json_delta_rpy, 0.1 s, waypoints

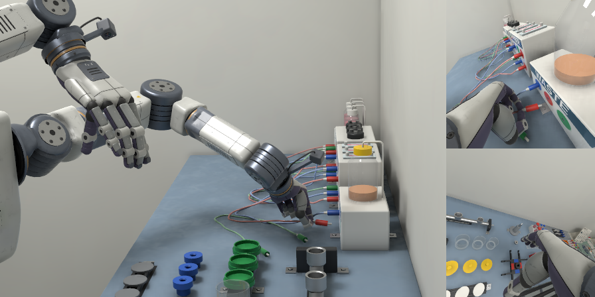R 445 76 345, 0 0 -100, 100 0 0, 96, tips 15 -12 123, 21 106 124, 4 106 125, -13 107 122, -28 104 102. L 392 688 22, 30 20 -93, 51 -86 -3, 0, tips 18 -36 106, 19 -50 107, 7 -44 63, -10 -41 57, -21 -41 52. Base. Camera 1240 -638 614, -61 75 -25, 78 62 -5

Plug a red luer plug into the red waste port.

{"right": {"position": {"x": 0.1, "y": 0.2, "z": -0.1}}, "left": {"position": {"x": 2.0, "y": 0.1, "z": 5.4}, "rotation": {"roll": 0.9, "pitch": 0.3, "yaw": 3.4}, "thumb": {"thumb_x": 0.0, "thumb_y": -3.0, "thumb_z": -1.1}, "index": {"index_x": 1.0, "index_y": 3.0, "index_z": -2.1}, "middle": {"middle_x": 0.0, "middle_y": -0.1, "middle_z": 1.0}, "ring": {"ring_x": 0.0, "ring_y": -1.0, "ring_z": -0.5}, "little": {"little_x": 0.2, "little_y": -0.5, "little_z": 0.4}}, "base": {"forward": 0.0, "left": 0.0, "turn_left": -0.1}}
